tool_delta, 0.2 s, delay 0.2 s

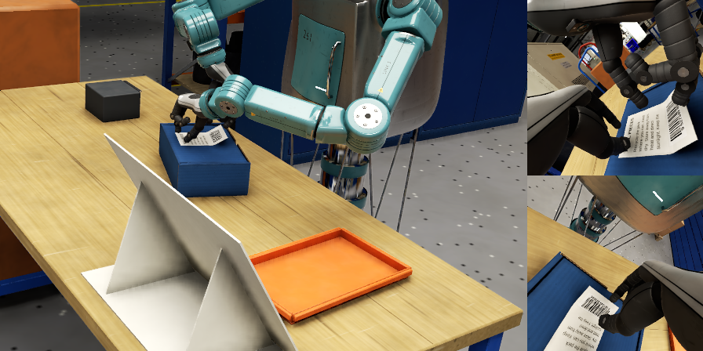R -46 638 1760, -22 96 -18, 97 24 8, 13, tips 15 27 125, 15 67 125, 6 43 74. L -124 664 1731, -27 93 26, 66 38 -65, 8, tips 15 -30 124, 15 -64 125, 6 -43 74. Base. Camera 765, 4 40 92, 100 -9 0

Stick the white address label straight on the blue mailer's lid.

R497501473498501503501t500500500i500500500m500500500 L500500498500500500510t499510501i500499500m500500499
